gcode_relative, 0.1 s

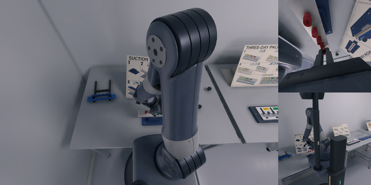R 306 2 110, 0 -56 -83, 100 0 0, 11. Base. Head -2 56. Camera 11 152 744, 56 -2 -83, -3 -100 0

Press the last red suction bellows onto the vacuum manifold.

G91 G1 X0.3 Y0.0 Z-2.0 A0.0 B0.0 C0.0 S0.1
